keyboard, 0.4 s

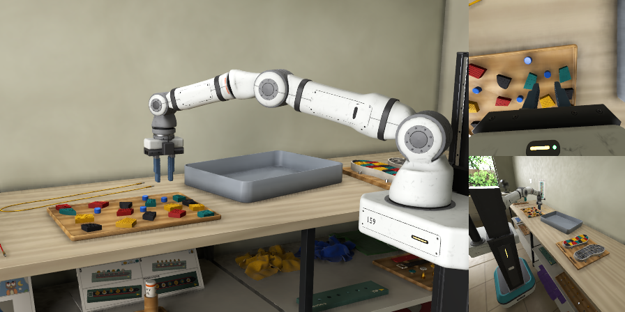R -209 407 1767, -1 100 0, 89 0 46, 30. Base. Camera 492, 0 19 98, 100 -1 0

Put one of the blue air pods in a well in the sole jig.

> f44 w6
